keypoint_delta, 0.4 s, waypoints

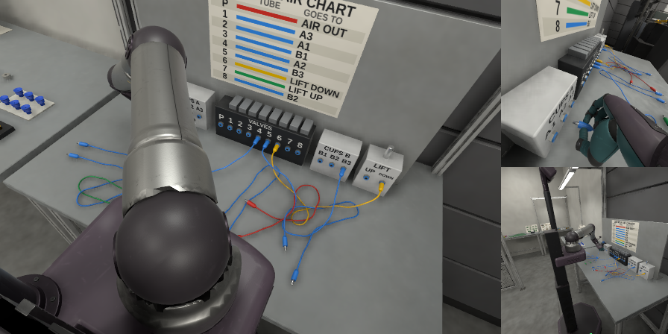R -178 653 743, 16 92 36, 91 0 -41, 1, tips 18 34 106, 19 56 108, 6 45 63, -10 42 56, -22 42 51. Base. Camera 1584, 5 76 65, 100 -7 0

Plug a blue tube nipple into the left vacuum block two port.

R503500513506504490497504491t501507496i501493496m500500500r499500501l500500500 B500500500
